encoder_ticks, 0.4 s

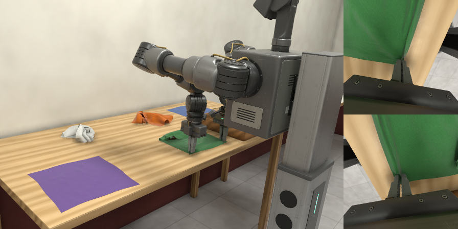R joints 97 12 -123 134 -62 -16 -62, 339 -140 819, 0 0 -100, 100 -3 0, 7. L joints 95 6 -118 130 -65 -13 118, 337 92 820, 0 0 -100, -100 3 0, 2. Torso joints 701. Base. Camera -481 1079 1346, 67 -69 -28, -70 -71 7
3157,2185,648,3571,1346,1871,1337,7,3133,2112,705,3524,1311,1899,3391,2,701,0,0,2048

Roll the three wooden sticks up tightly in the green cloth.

3225,2200,673,3582,1351,1943,1334,7,3196,2130,748,3537,1303,1976,3393,1,704,0,0,2048
